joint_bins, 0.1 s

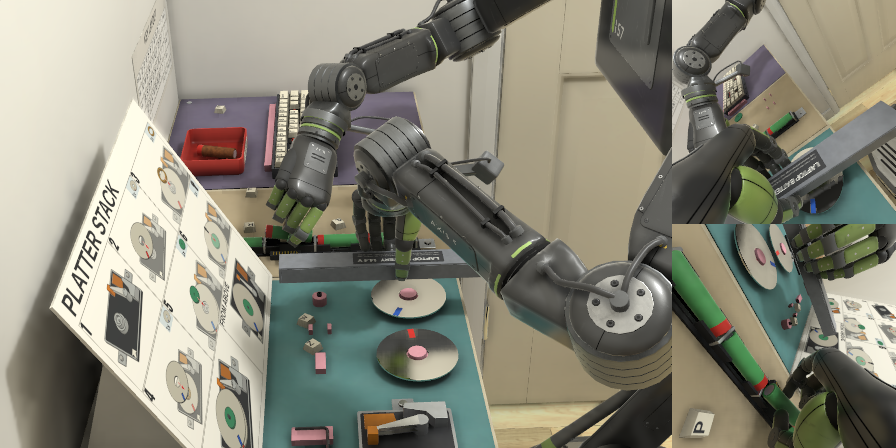R joints 42 36 -58 94 67 -45 -59, 519 -76 819, 48 5 -88, -2 100 4, 6, tips 18 32 107, 18 60 109, 7 45 63, -10 43 56, -22 42 51. L joints 44 41 -55 111 82 -72 -37, 380 80 878, -1 0 -100, 4 100 0, 27, tips 15 -26 124, 21 -68 125, 4 -68 125, -12 -68 121, -27 -64 109. Torso joints 433. Base. Camera 489 1059 1523, -3 -86 -52, -100 5 -3

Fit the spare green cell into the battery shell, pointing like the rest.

129 127 128 126 132 126 127 0 128 128 128 128 128 128 128 128 128 128 128 128 128 128 128 128 128 128 128 128 128 128 31 128 128 128 128 128 128 128 128 128 128 128 128 128 128 128 128 128 128 128
